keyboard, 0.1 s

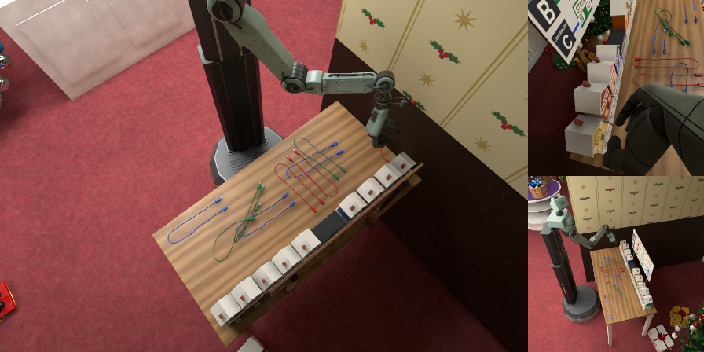R 479 1255 668, 65 72 -25, -72 48 -50, 10, tips 22 36 128, 23 77 131, 8 53 89, -13 49 80. Base. Camera 1485, -4 92 38, 100 4 0

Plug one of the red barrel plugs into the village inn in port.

> a11 f6 k1 q6 j1
